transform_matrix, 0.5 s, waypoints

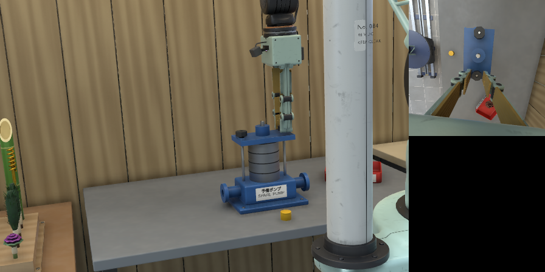R 860 -60 226, 0 0 -100, 100 -8 0, 39. Camera -583 512 536, 95 -23 -21, -24 -97 -6
matrix: 0.083 0.997 0.002 0.860 0.997 -0.083 -0.003 -0.060 -0.003 0.002 -1.000 0.226; gripper: 0.039

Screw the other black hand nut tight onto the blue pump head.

matrix: -0.677 0.736 -0.002 0.860 0.736 0.677 -0.001 -0.061 0.001 -0.002 -1.000 0.226
